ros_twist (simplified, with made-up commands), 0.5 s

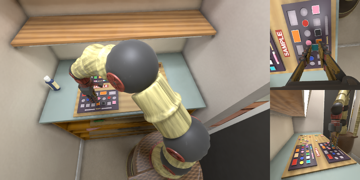R 491 324 76, 1 -1 -100, -97 25 -1, 24. Camera 44 176 780, 52 -15 -84, -28 -96 0

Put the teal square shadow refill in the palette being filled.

twist: {linear: {x: 0.001, y: 0.171, z: -0.023}, angular: {x: 0.00, y: 0.00, z: 0.12}}
gripper: {position: 0.016}
